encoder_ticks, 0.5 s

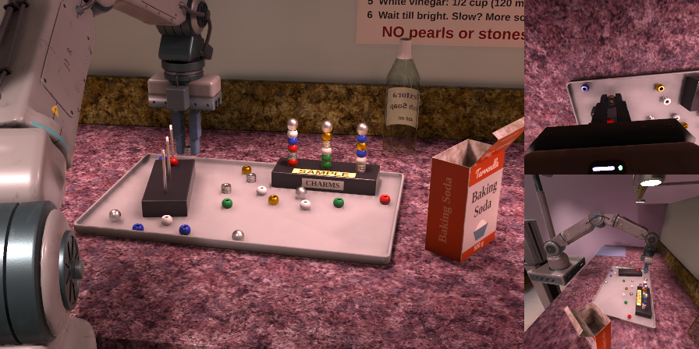R joints -12 55 -23 61 20 68 -4, 722 10 47, 0 0 -100, -9 -100 0, 14. Torso joints 544. Base. Camera -440 -298 494, 91 14 -39, 15 -99 -1
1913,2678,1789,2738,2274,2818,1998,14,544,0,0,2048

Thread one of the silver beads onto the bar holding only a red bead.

1905,2575,1779,2700,2240,2954,2021,9,544,0,0,2048
